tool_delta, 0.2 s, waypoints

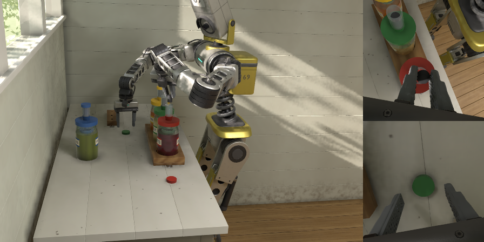R -237 701 1823, 0 100 0, -96 0 -29, 64. L -23 457 1556, 20 87 46, 92 0 -40, 19. Base. Camera 750, 2 34 94, 100 -5 0

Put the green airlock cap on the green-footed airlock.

R500500511 L496499507500500500495 B500500500
